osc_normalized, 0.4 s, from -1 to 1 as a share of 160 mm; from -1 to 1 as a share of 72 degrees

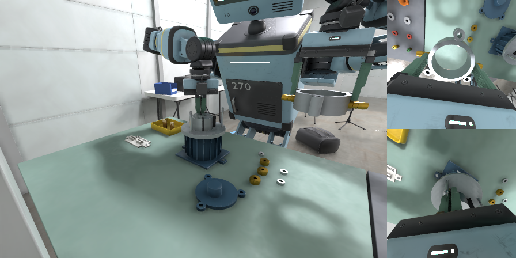R 450 -33 135, 0 0 -100, -71 71 0, 4. L 418 294 243, 1 0 -100, 1 -100 0, 104. Base. Camera 915 335 311, -71 -61 -36, -65 76 -1

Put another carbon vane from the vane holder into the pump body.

[-0.001, -0.004, 0.001, 0.000, 0.000, 0.000, 0.68, 0.000, 0.000, 0.000, 0.000, 0.000, 0.000, -0.63, 0.000, 0.000, 0.000]
